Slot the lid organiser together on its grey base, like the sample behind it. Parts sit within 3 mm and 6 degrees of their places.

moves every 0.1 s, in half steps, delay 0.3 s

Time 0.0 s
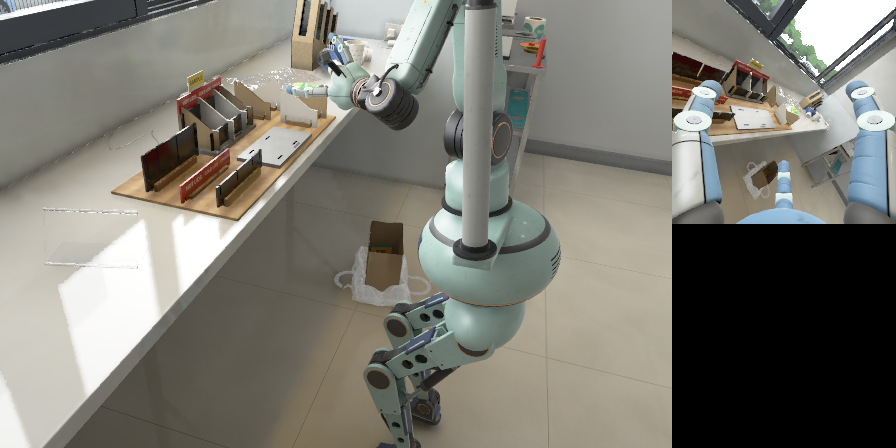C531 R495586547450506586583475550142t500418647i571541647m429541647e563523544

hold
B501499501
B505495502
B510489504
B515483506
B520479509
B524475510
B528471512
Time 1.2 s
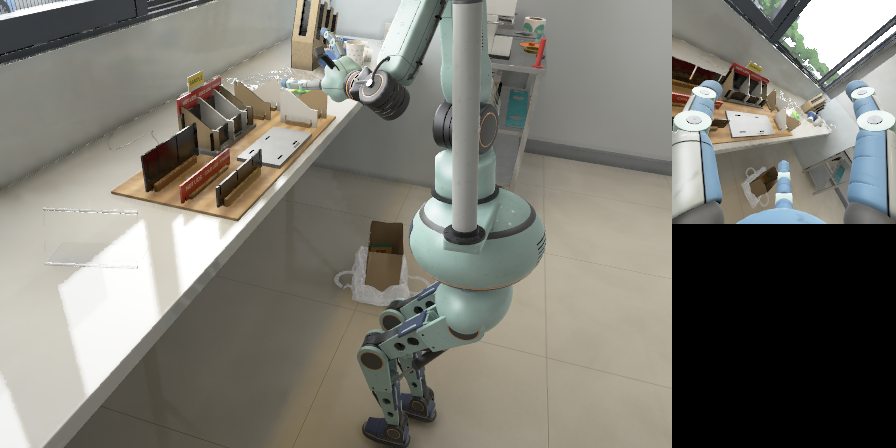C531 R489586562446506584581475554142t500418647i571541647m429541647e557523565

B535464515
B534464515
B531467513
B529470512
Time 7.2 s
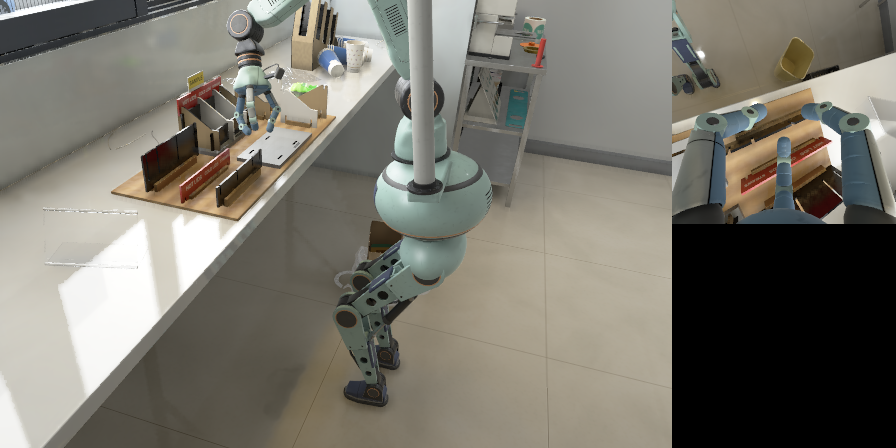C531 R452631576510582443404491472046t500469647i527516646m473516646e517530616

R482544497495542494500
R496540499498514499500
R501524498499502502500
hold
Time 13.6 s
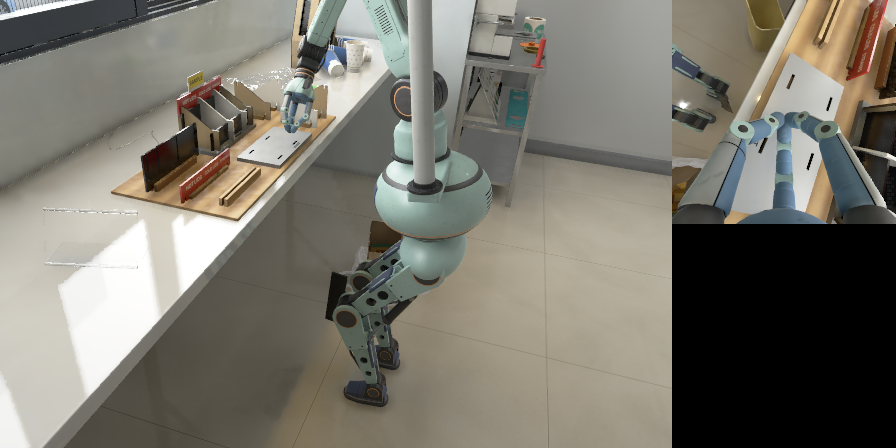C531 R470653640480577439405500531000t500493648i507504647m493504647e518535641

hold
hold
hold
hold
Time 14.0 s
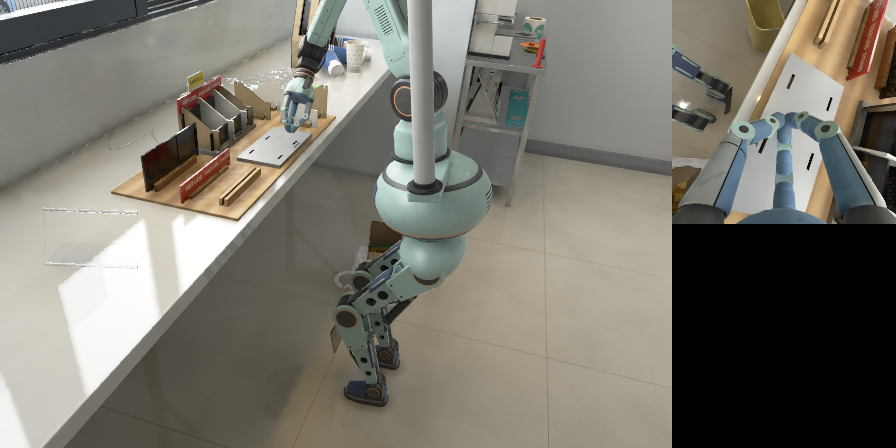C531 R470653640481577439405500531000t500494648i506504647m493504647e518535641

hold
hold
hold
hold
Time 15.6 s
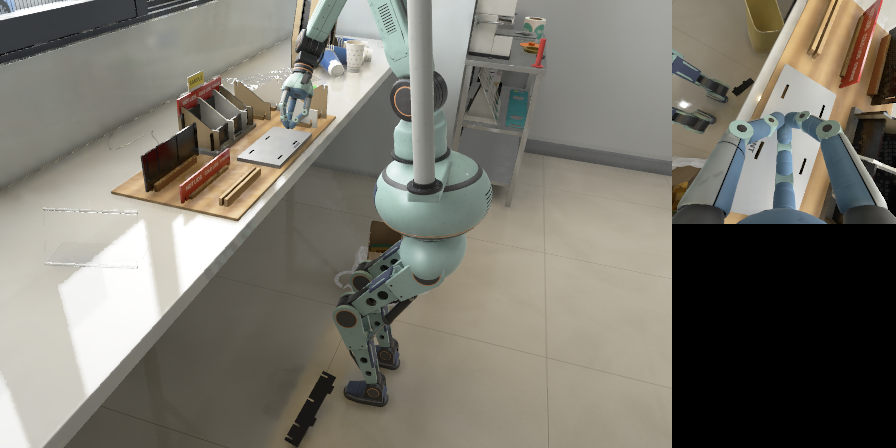C531 R469646633481578441405500531018t500482650i514509649m485509649e523530633

R487482392521506491500t500488496m487507496
R487488392523506492500t500494498
R487490395523506492500i502501499
R490492401520504492500
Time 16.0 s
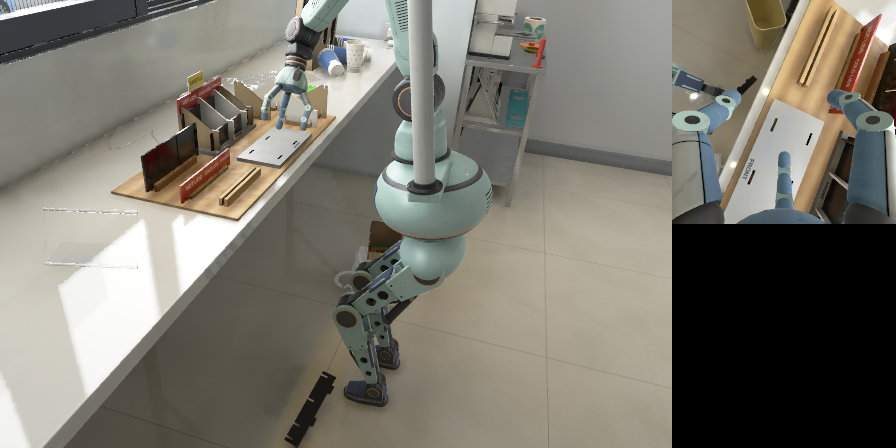C531 R466639611484587454406502535116t500434647i557533648m443533647e535524620

R492494408519504491500
R497500409519506491500
R506506406519506491500
R516510403521506491500
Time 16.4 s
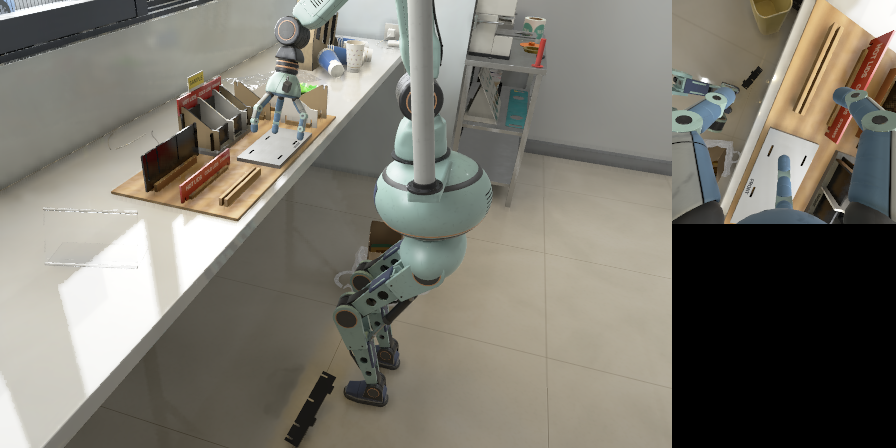C531 R465638590489595470408501538120t500432647i559534647m442534646e538523616

R527518401521506491500
R537526401523506489500
R549534409523508489500
R558544416525508489500
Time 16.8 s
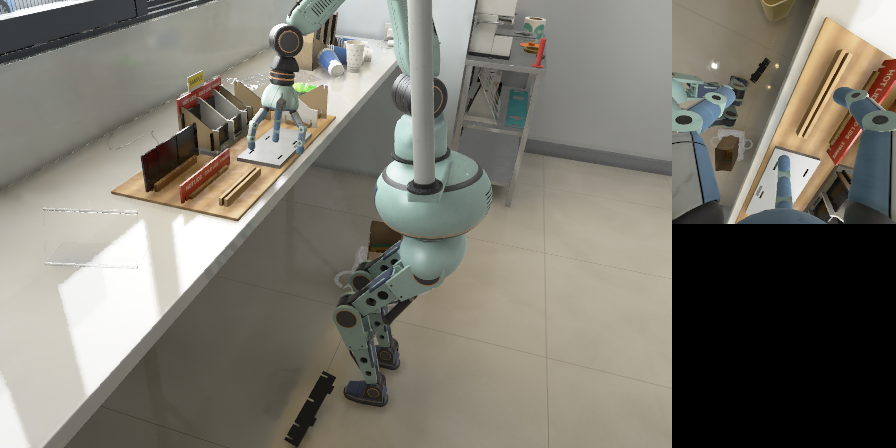C531 R468640570494599487409500542120t500432647i559534647m442534646e531525611

R560556427524506488500
R555570438523506489500
R548586451525508489500
R539596464525506489500
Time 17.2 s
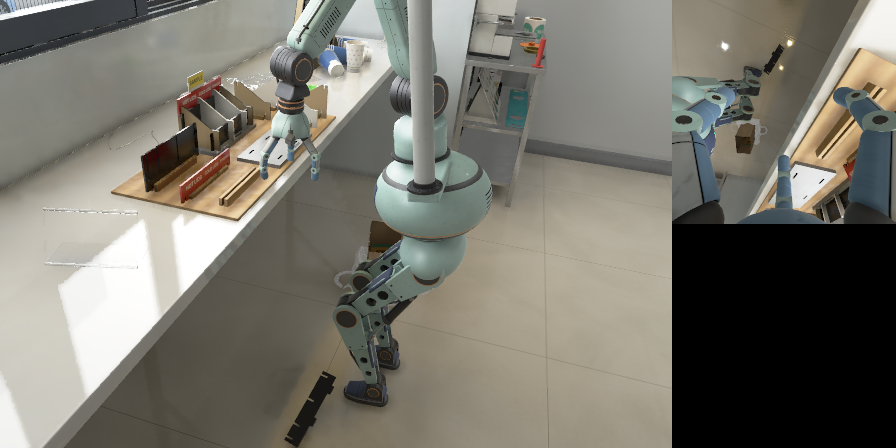C531 R480649553502600507411499546120t500432647i559534647m442534646e522529597

R530604475520506490500
R522606486516504492500
R517608497512504494500
R513606502507502497500
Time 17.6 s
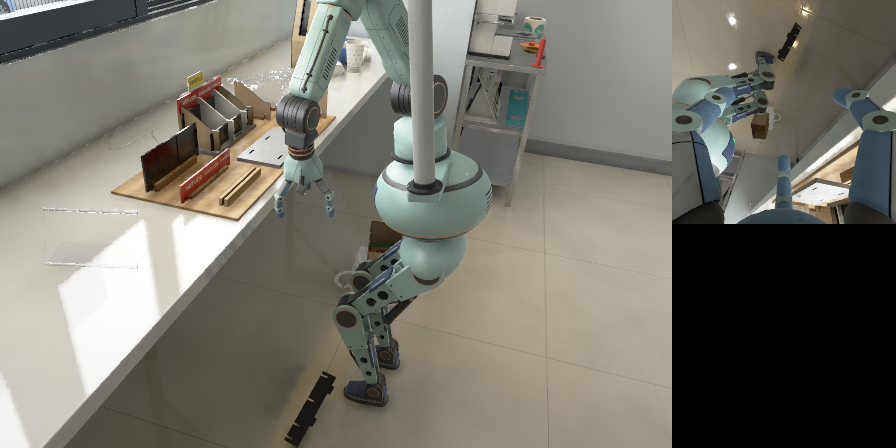C531 R488669545511596525413496550120t500432647i559534647m442534646e511542576

R509610504
R509610504500500500500
R510610507
R510606507
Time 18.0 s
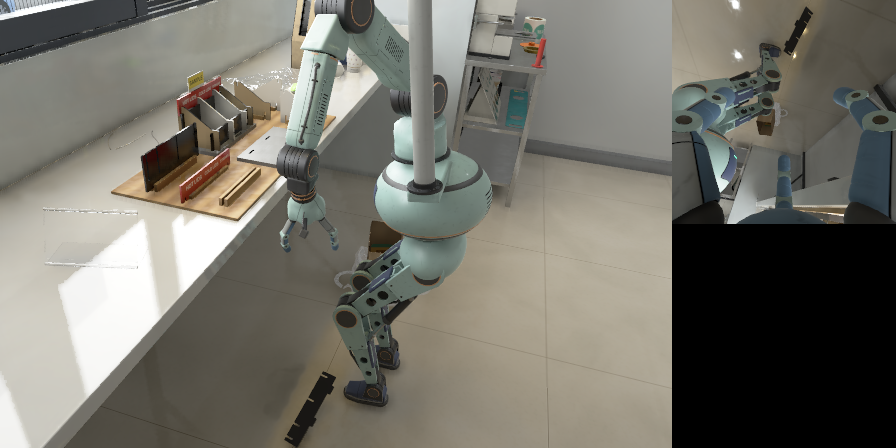C531 R492693545514594532414495551120t500432647i559534647m442534646e502558563

R511610508
R510606507
R509606509
R510606510
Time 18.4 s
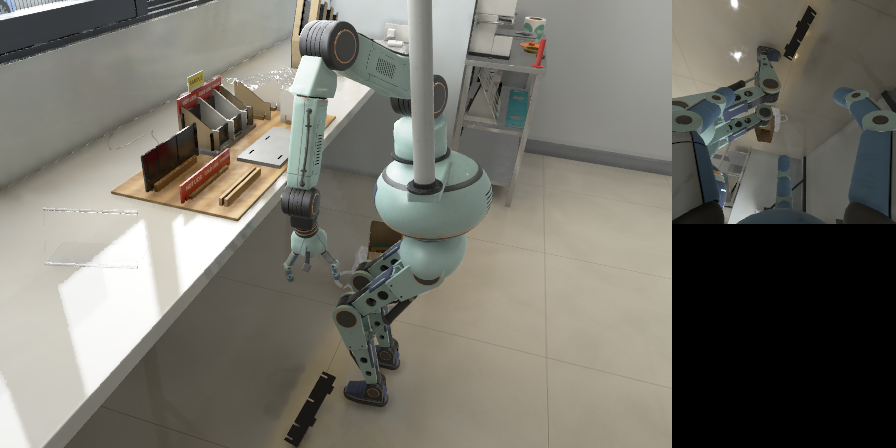C531 R494717546514594532414496551120t500432647i559534647m442534646e495577554

R511608513
R511606513
R511606513
R511606513
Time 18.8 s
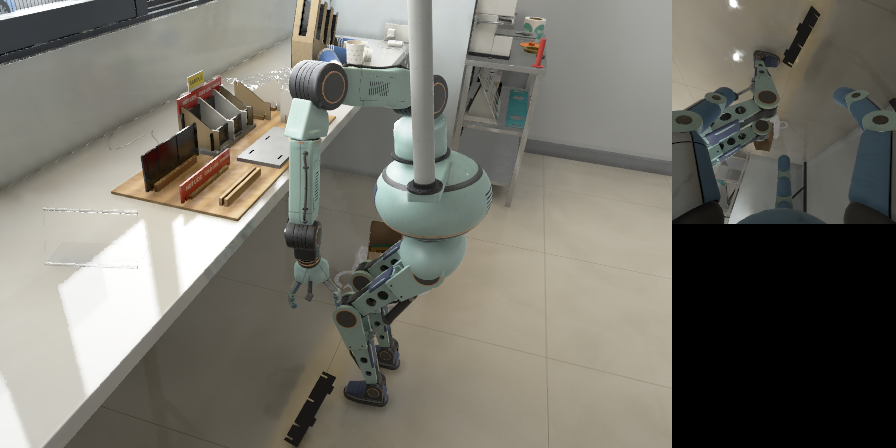C531 R496740548514594532414496551120t500432647i559534647m442534646e490597549

R511608515
R511606518
R511600518
R509590514
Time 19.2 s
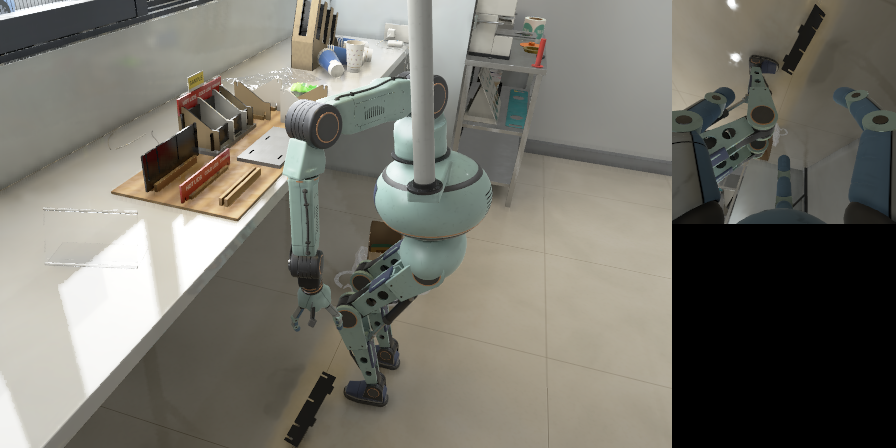C531 R498764551514594532414496551120t500432647i559534647m442534646e489620548

R507572510
R506552509
R504528505
R500508500
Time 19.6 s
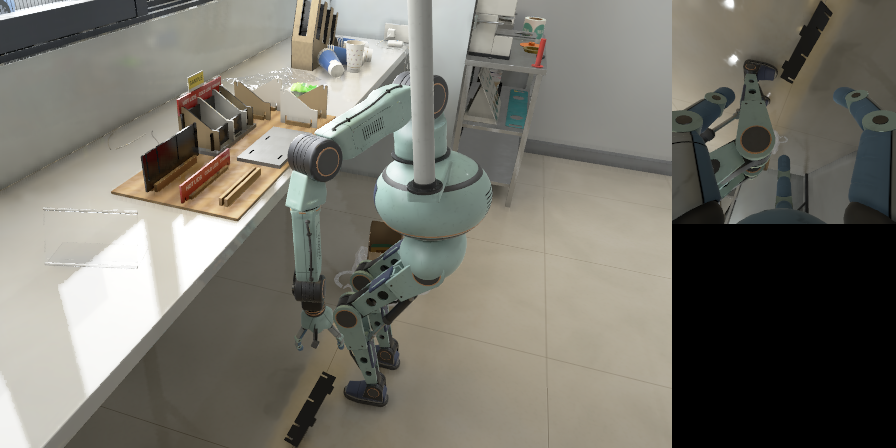C531 R500783555514594532414496551120t500432647i559534647m442534646e491639551

hold
hold
hold
hold
R500502500
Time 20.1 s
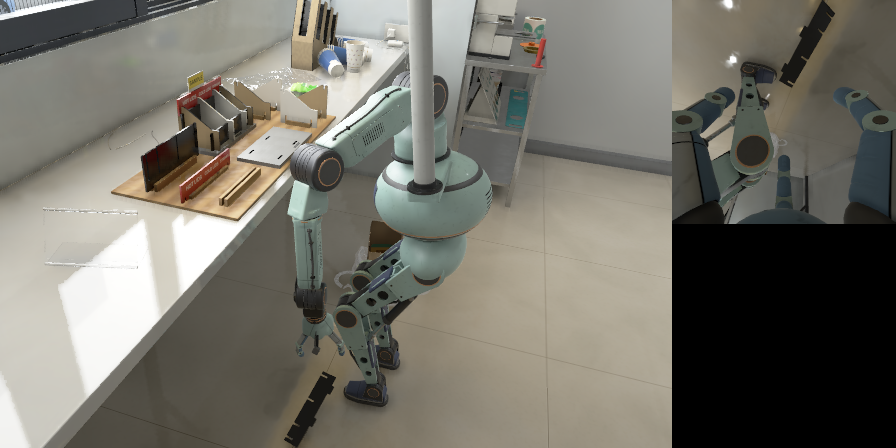C531 R501787555514594531414495551120t500432647i559534647m442534646e492643551

R503510500e500510500
R503520500e502520501
R503528500e500530503
R498536499e499536504
R500548500e501548506
R500550500e501552506
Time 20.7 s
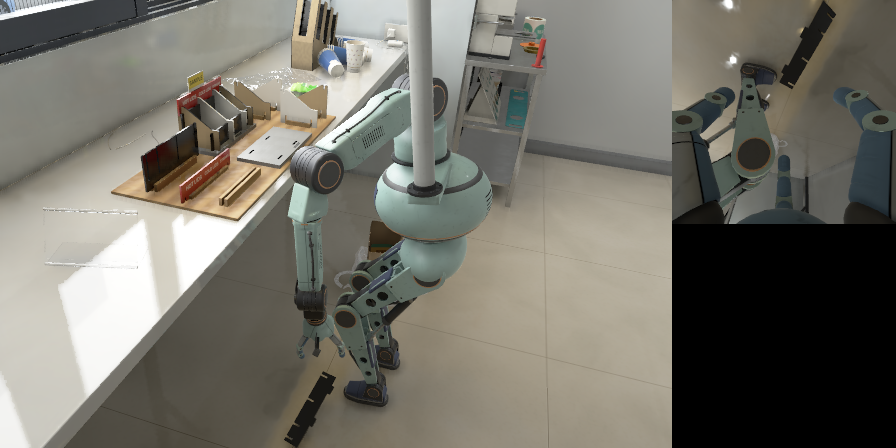C531 R501790555514594531414495551120t500432647i559534647m442534646e492647552

R500548500e501548506
R500546500e499546504
R500542500e498544503
R499546502e498548503
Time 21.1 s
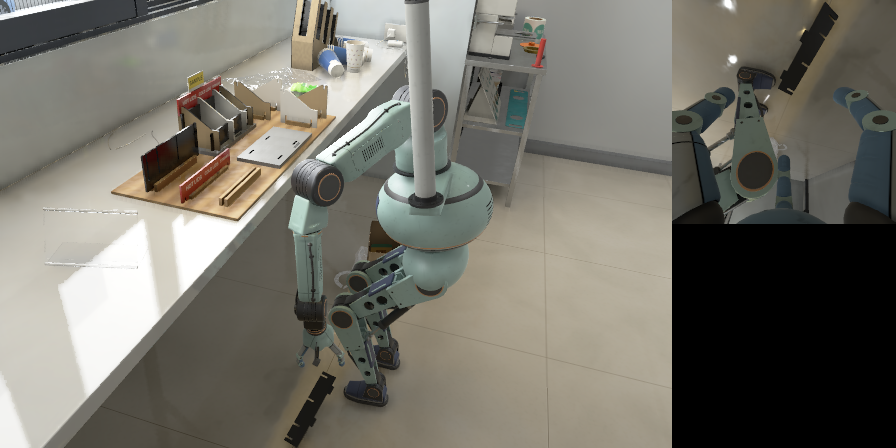C531 R501800555514594531414495551120t500432647i559534647m442534646e493658553

R497542500e496544505
R500540500e496540502
R498544499e496546502
R500546500e495546504
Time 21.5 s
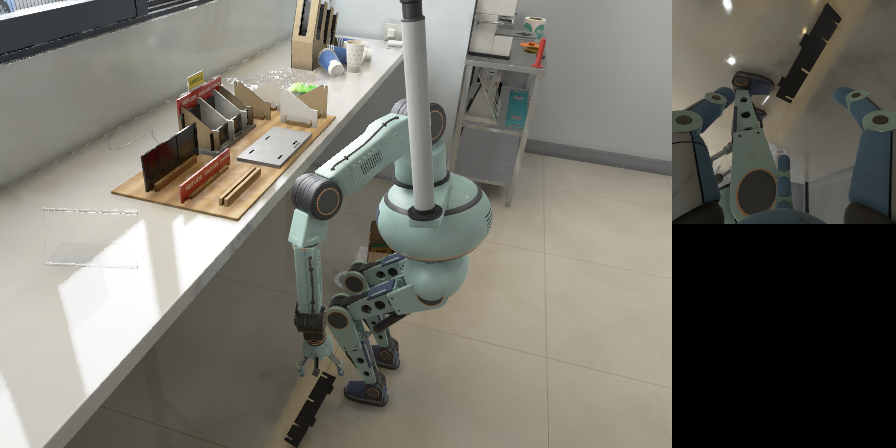C531 R501810555514594531414495551120t500432647i559534647m442534646e492667554

R500542500e493544503
R500542500e493544503
R500542500e493544503
R499542502e493542503
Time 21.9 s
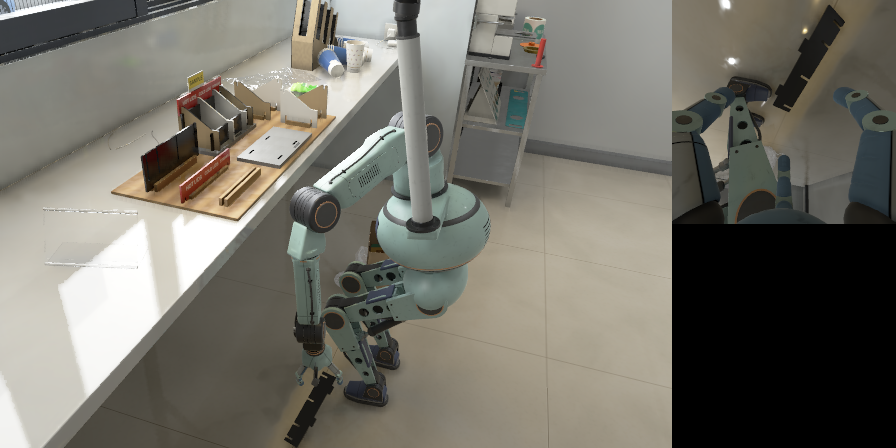C531 R501819555514594531414495551120t500432647i559534647m442534646e491677554

R499538502e492540501
R498536499e490536500
R498540499e490540500
R500542500e490542500
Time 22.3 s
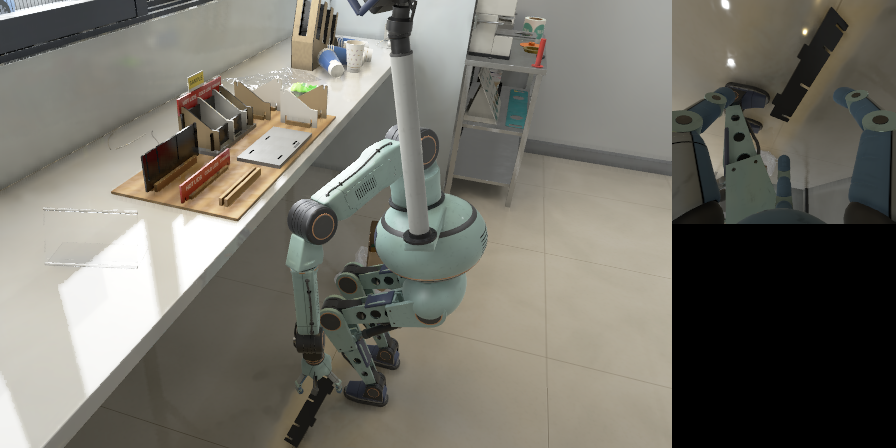C531 R501829555514594531414495551120t500432647i559534647m442534646e489686554

R500542500e492542501
R500538500e493540500
R500532500e493532500
R500524500e494524498
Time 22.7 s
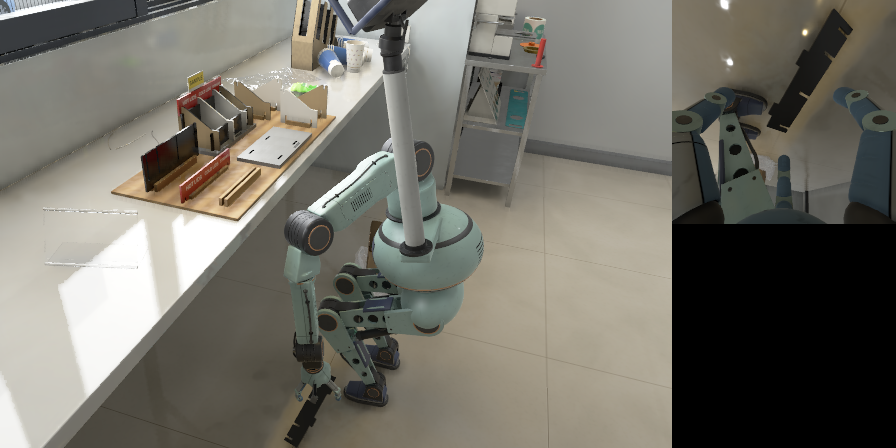C531 R501837555513594531414495551120t500432647i559534647m442534646e488695554

R500514500
hold
hold
hold
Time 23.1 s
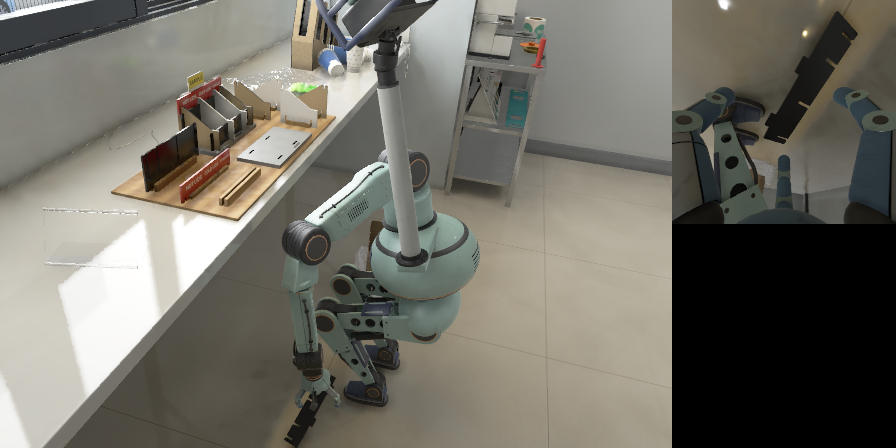C531 R500843555513594531414495551120t500432647i559534647m442534646e486700554

hold
R494518501500502497500t500512500i491495500m510494500
R488536503499504494500i490494500
R483544507499504492500t500506500i499500500m501499500
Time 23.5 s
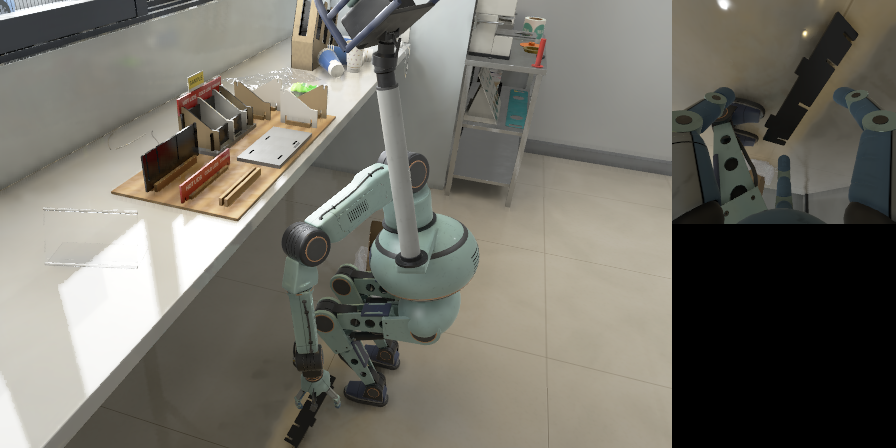C531 R501844555513594531414495551120t500432647i559534647m442534646e487700554

R480546508499504492500t500506501i491495501m509495501
R477542511498506489500t500497500i496498500m503499500
R474540516498506489500t500499500i497498500
R470536518498506489500t500500499i500500499
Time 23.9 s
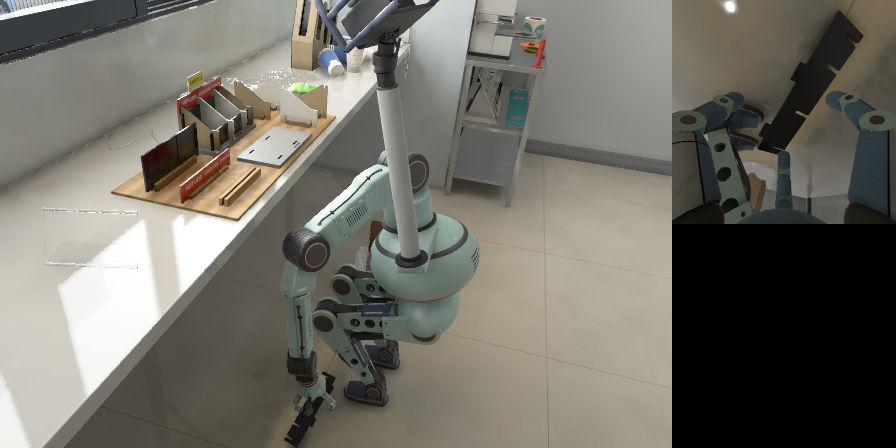C531 R498852556520593530416501554103t500442647i552531647m448530647e487710559

R468532521498506489500t500508500i490494499m510494499
R469528522497504493500t500519499i475485496m525485496
R473522520498504496500t500501500i501501500m498501500
R485512511t500495500
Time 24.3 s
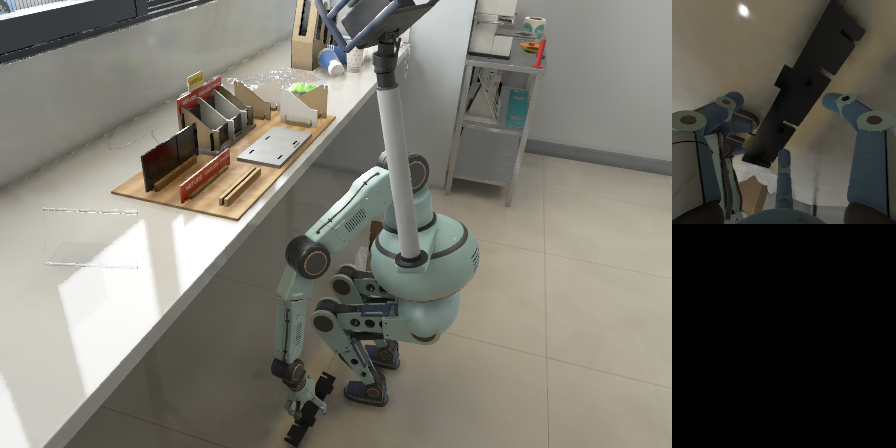C531 R492860560530591528419509558093t500444647i547527647m454527646e488721568

R495504504
Ri507504500
hold
hold
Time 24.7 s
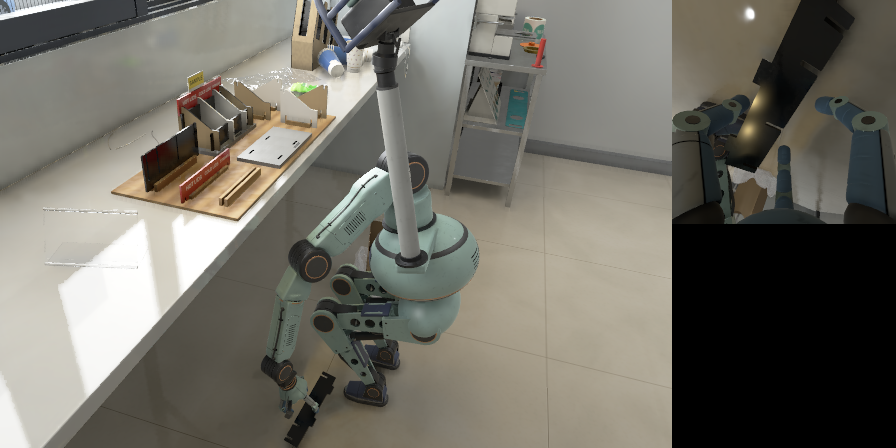C531 R488863562533591527420511559090t500446647i545527647m454527647e489726572

hold
hold
R499502502
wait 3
R506508499504498498500
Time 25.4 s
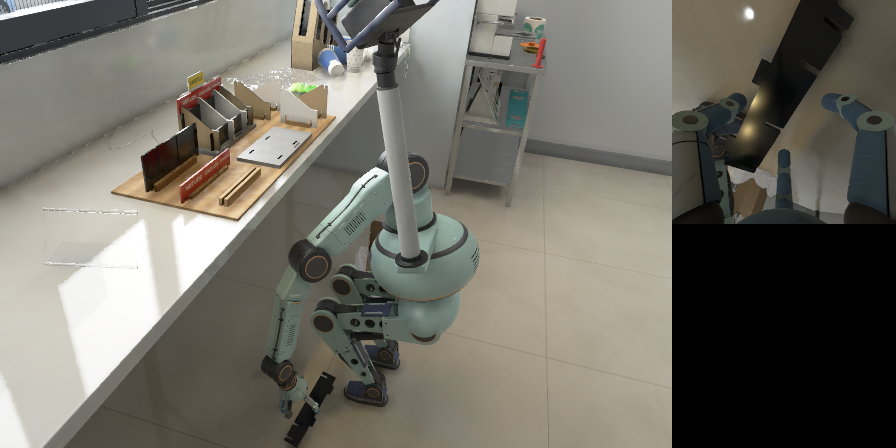C531 R488863563532591527420511559094t500445647i548528647m452528647e489726572

R510516500505496496500
R512522504504498498500
R511526508
R510524507
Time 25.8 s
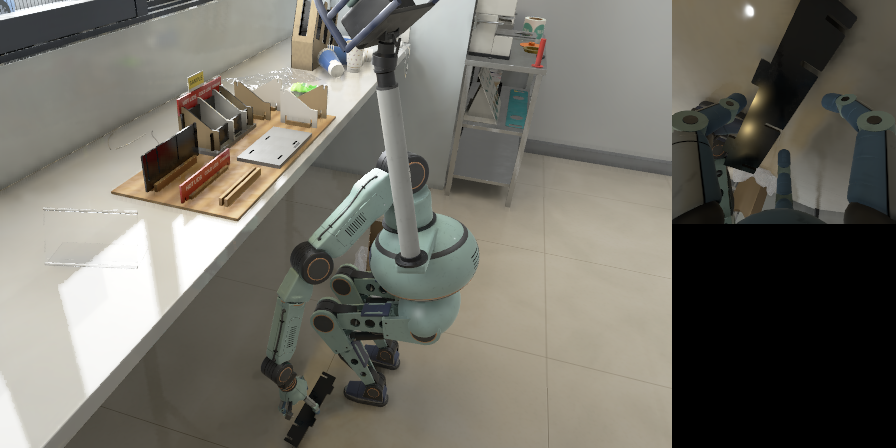C531 R489865563533590529419511558094t500445647i548528647m452528646e492730572

R508518506
R503510502
hold
hold
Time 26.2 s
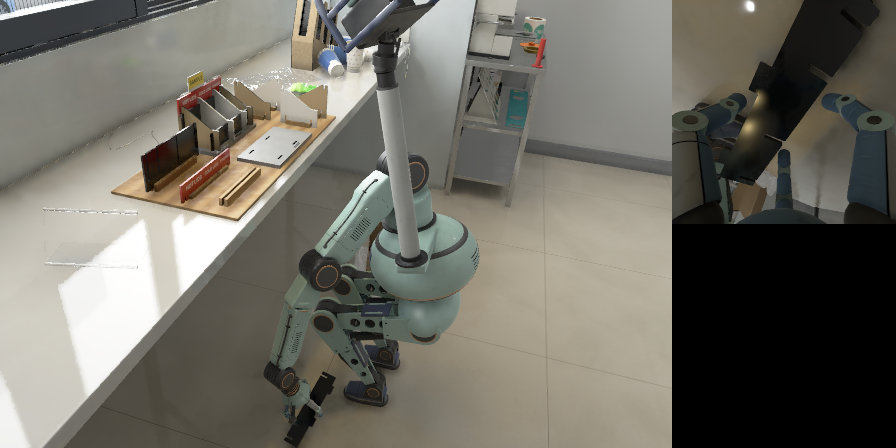C531 R491869564534589530419511558094t500445647i548528647m452528646e497736574

hold
Rt500512500i490494500m510494500
hold
Rt500512500i490494500m510494500
Rt500504500i490494500m510494500
Rt500506499i492495499m507496499
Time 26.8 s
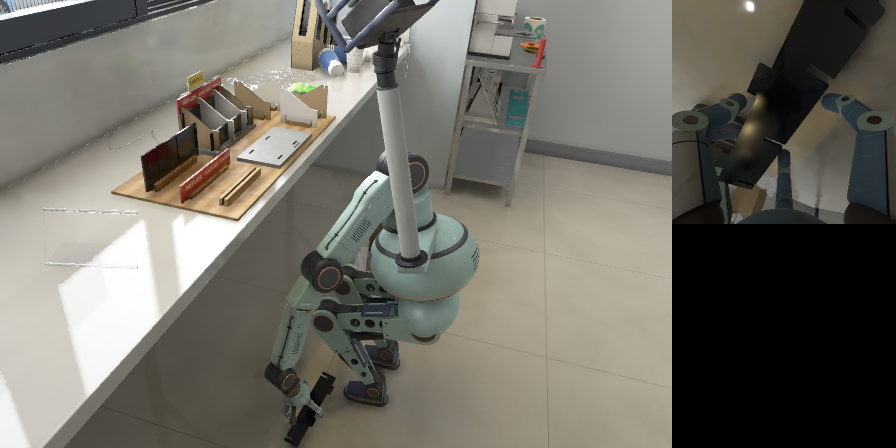C531 R491870564533589530419511558085t500451647i544526647m456525647e498737574

Rt500518495i478487493m521487493
Rt500530490i468480485m532480485
Rt500531489i469480483m531480484
Rt500526490i477485487m524485487
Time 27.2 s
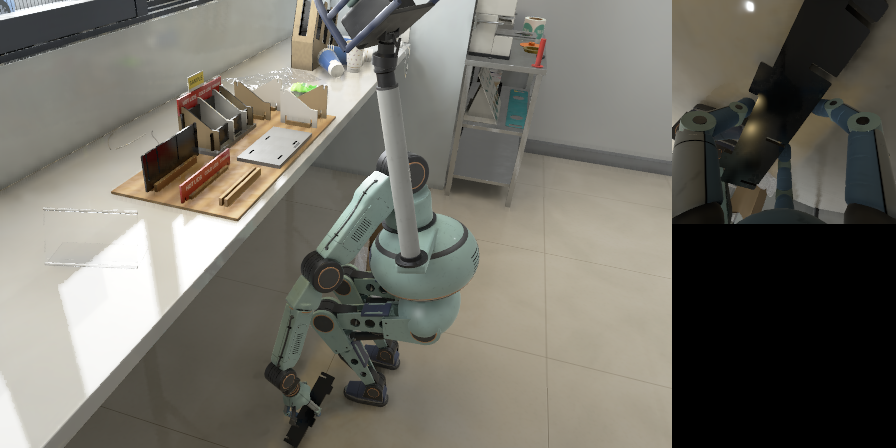C531 R491870564533589530419511558066t500456647i534521647m466521646e498737574

Rt500511499i493496500m508496500
Rt500502503i501501506m499502506
Rt500500503i504503506m496504506
Rt500503502i502501505m498501505
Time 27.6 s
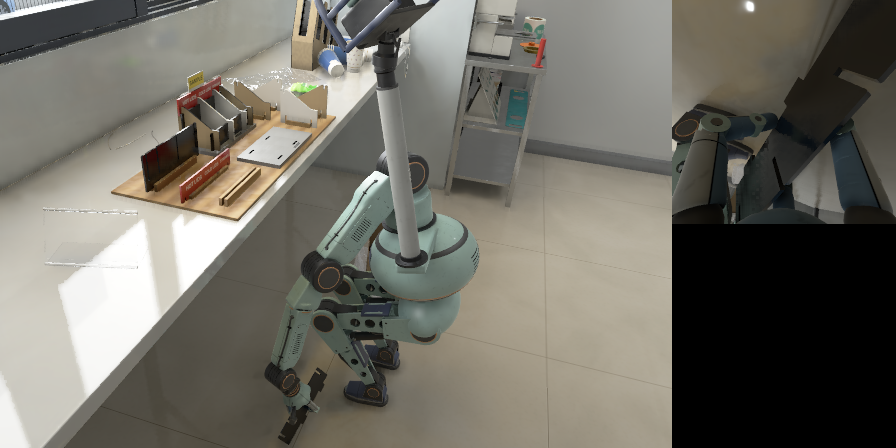C531 R491870564533589530419511558003t500486638i506503634m494502634e498737574

Rt500506501i497498502m503498502
Rt500514495i486492492m514492492
Rt500514492i483490488m517490488
Rt500505497i492496495m507496495
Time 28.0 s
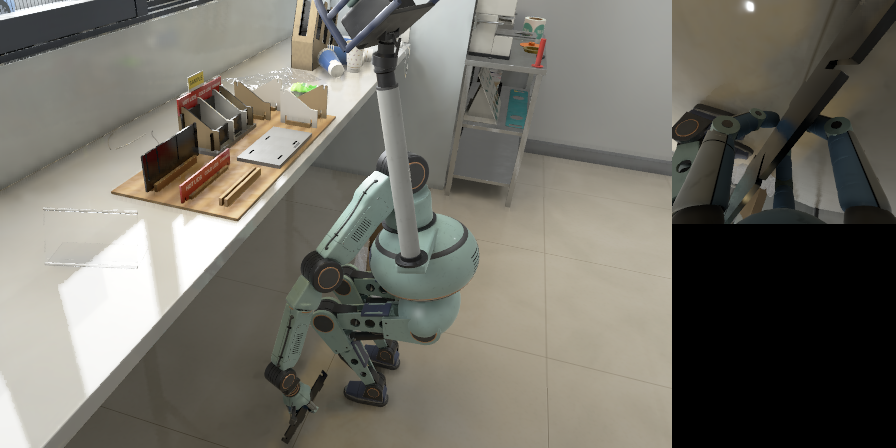C531 R491870564533589530419511558007t500487643i509505642m491505642e498737574

Rt500503500i494498499m506498499
Rt500501502i498500501m503500501
Rt500501501i498500501m502500501
Rt500497501i502502501m498502501
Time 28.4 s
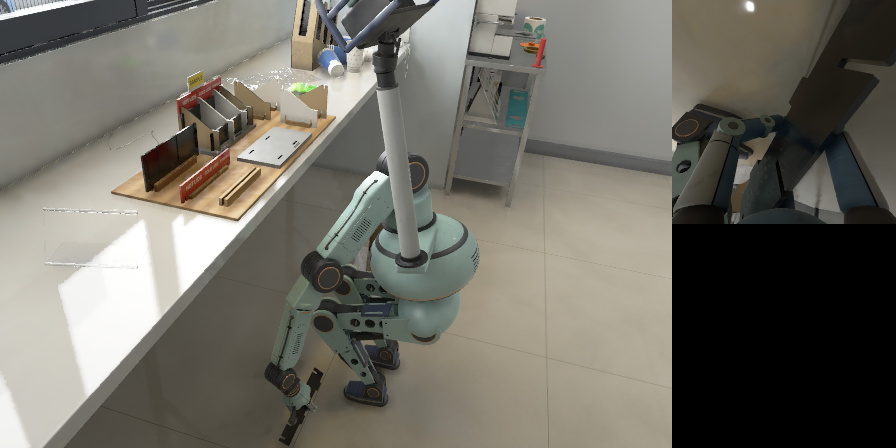C531 R491870564533589530419511558000t500492642i506502641m494502641e498737574

Rt500492502i507504503m493505503
Rt500491502i509505503m492505503
hold
Rm496502501
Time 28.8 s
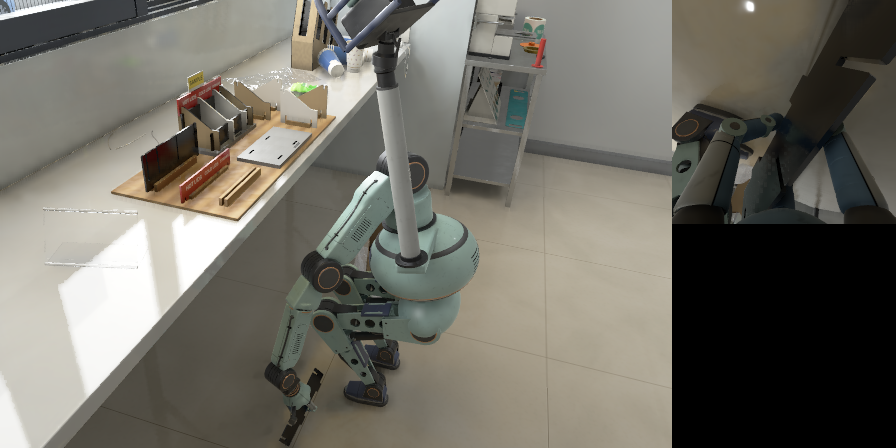C531 R491870564533589530419511558002t500490644i507504644m492504644e498737574

hold
hold
hold
hold
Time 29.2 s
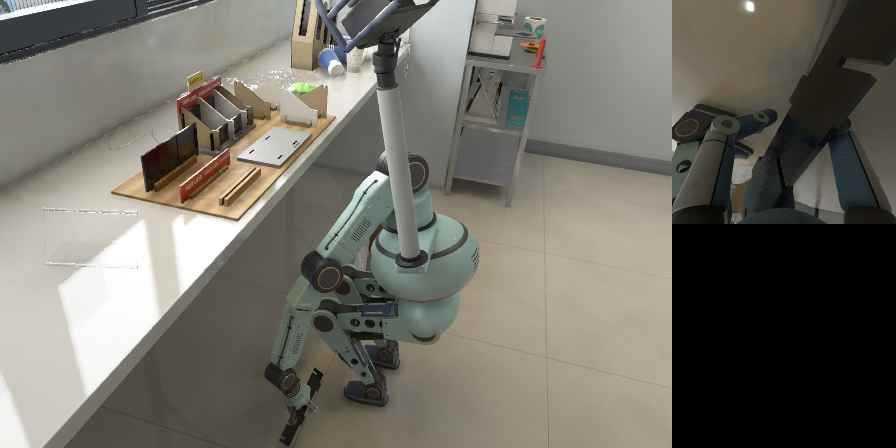C531 R491870564533589530419511558020t500482646i516509647m485509646e498737574

R500498500
R498496499497500500500
R497492498493500503500
R495488496492502504500
R493484493489502505500
R491482491488502506500
